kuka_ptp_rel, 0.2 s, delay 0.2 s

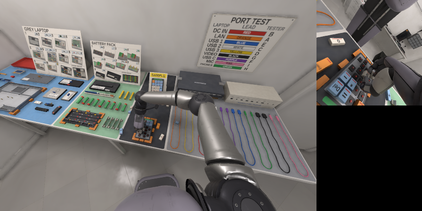R joints 88 15 72 77 -51 -80 -109, 409 45 23, 0 0 -100, -94 33 0, 6, tips 15 25 91, 16 51 92, 6 36 57, -8 35 50. Torso joints 740. Base. Head -8 52. Camera 126 -11 606, 61 -9 -79, -14 -99 0

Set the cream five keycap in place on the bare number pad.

PTP_REL {A1 1.56, A2 0.52, A3 -0.53, A4 2.61, A5 -1.40, A6 1.69, A7 1.79}
GRIP(6.5)
SET_thumb({thumb_x -0.3, thumb_y -4.1, thumb_z 1.3})
SET_index({index_x -0.5, index_y 4.2, index_z 1.6})
SET_middle({middle_x 0.0, middle_y 0.0, middle_z 1.8})
